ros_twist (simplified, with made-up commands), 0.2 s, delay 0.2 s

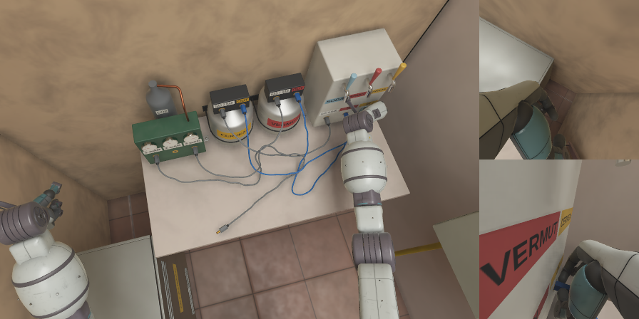R 715 -919 68, 36 -25 -90, -24 -96 17, 1, tips 20 44 132, 27 75 136, 9 56 79. L 894 232 305, 68 -44 -58, 28 -58 77, 16, tips 24 -32 133, 25 -84 135, 9 -54 93. Base. Camera 395 -121 1243, 32 -18 -93, -50 -86 0

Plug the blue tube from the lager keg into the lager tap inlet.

right_twist: {linear: {x: -0.020, y: 0.002, z: 0.002}, angular: {x: 0.00, y: 0.00, z: 0.05}}
right_gripper: {position: 0.003}
right_thumb: {thumb_x: 0.002, thumb_y: -0.005, thumb_z: 0.001}
right_index: {index_x: 0.005, index_y: 0.010, index_z: 0.002}
right_middle: {middle_x: 0.000, middle_y: 0.000, middle_z: 0.000}
left_twist: {linear: {x: 0.000, y: 0.000, z: 0.000}, angular: {x: 0.00, y: 0.00, z: 0.00}}
left_gripper: {position: 0.016}
left_thumb: {thumb_x: 0.000, thumb_y: 0.000, thumb_z: 0.000}
left_index: {index_x: 0.000, index_y: 0.000, index_z: 0.000}
left_middle: {middle_x: 0.000, middle_y: 0.000, middle_z: 0.000}
cmd_vel: {linear: {x: 0.002, y: 0.000}, angular: {z: 0.00}}
